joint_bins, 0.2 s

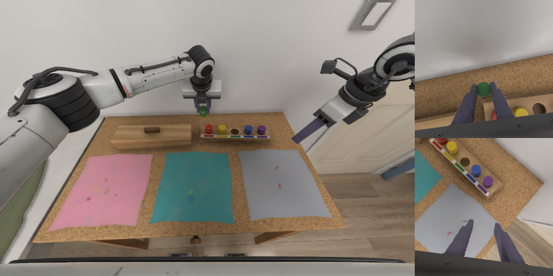R joints 92 69 -86 111 -89 84 -172, 459 -310 938, 18 11 -98, 56 -83 1, 49. L joints 86 6 -89 61 67 -76 57, 648 17 891, 39 -1 -92, -2 -100 0, 31. Torso joints 332. Base. Head 0 50. Camera 147 0 1296, 64 0 -77, 0 -100 0

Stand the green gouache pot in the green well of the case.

128 128 128 128 128 128 128 98 128 110 130 111 126 127 129 56 128 128 128 128 128 128
